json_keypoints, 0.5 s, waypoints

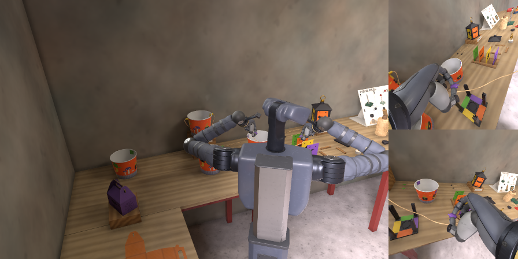R 496 -130 289, 13 41 -90, 99 0 15, 2, tips 18 34 106, 19 56 107, 6 45 62, -10 43 56, -22 41 51. L 497 127 289, 13 -33 -94, -99 1 -14, 1, tips 18 -34 106, 19 -55 108, 7 -45 63, -10 -43 56, -22 -42 51. Base. Camera -1021 -21 1063, 85 30 -43, 30 -95 -7
{"right": {"points": [480.3, -179.7, 397.2, 485.5, -130.5, 287.3, 506.9, -130.5, 290.5], "thumb": [18.3, 34.2, 106.1], "index": [18.6, 56.3, 107.5], "middle": [6.0, 45.4, 62.4], "ring": [-9.8, 43.0, 55.6], "little": [-21.8, 41.5, 51.0]}, "left": {"points": [480.7, 165.6, 401.1, 486.3, 126.7, 287.2, 506.7, 126.5, 290.2], "thumb": [17.6, -34.4, 106.0], "index": [18.6, -55.4, 107.8], "middle": [6.7, -44.5, 62.9], "ring": [-9.9, -42.6, 55.8], "little": [-22.0, -41.5, 50.5]}, "base": [0.0, 0.0, 0.000]}

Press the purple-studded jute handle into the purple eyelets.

{"right": {"points": [476.4, -177.1, 399.3, 482.9, -128.1, 289.4, 502.7, -128.1, 292.4], "thumb": [19.3, 41.3, 103.1], "index": [20.2, 49.2, 103.4], "middle": [6.0, 45.5, 62.3], "ring": [-10.7, 42.7, 55.6], "little": [-21.4, 41.4, 51.4]}, "left": {"points": [475.7, 168.5, 402.3, 483.0, 129.4, 288.6, 502.7, 129.4, 291.7], "thumb": [19.1, -51.3, 96.0], "index": [22.7, -38.7, 96.8], "middle": [6.7, -44.6, 62.8], "ring": [-10.4, -42.1, 56.4], "little": [-21.7, -41.5, 50.4]}, "base": [0.1, 0.0, 0.001]}
